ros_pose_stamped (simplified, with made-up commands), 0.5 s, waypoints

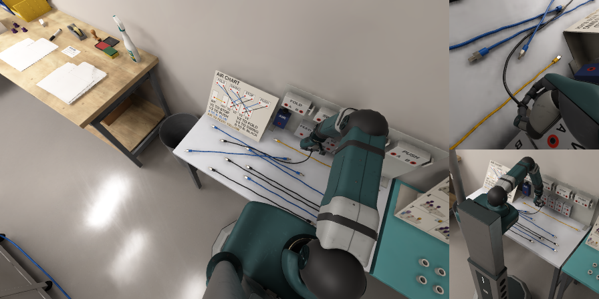R 632 22 905, 25 -58 -78, -2 80 -60, 2, tips 18 35 106, 19 58 108, 6 46 62. Base. Camera -6 205 1846, 38 22 -90, 50 -86 0
pose: {position: {x: 0.6321, y: 0.0223, z: 0.9055}, orientation: {x: -0.050, y: 0.941, z: -0.313, w: 0.118}}
gripper: {position: 0.0023}
thumb: {thumb_x: 0.0180, thumb_y: 0.0347, thumb_z: 0.1064}
index: {index_x: 0.0186, index_y: 0.0584, index_z: 0.1075}
middle: {middle_x: 0.0063, middle_y: 0.0456, middle_z: 0.0620}
base: {forward: 0.0000, left: 0.0000, turn_left: 0.000}

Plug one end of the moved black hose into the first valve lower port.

pose: {position: {x: 0.6360, y: 0.0221, z: 0.9037}, orientation: {x: -0.049, y: 0.941, z: -0.312, w: 0.121}}
gripper: {position: 0.0000}
thumb: {thumb_x: 0.0180, thumb_y: 0.0408, thumb_z: 0.1033}
index: {index_x: 0.0199, index_y: 0.0512, index_z: 0.1036}
middle: {middle_x: 0.0063, middle_y: 0.0452, middle_z: 0.0624}
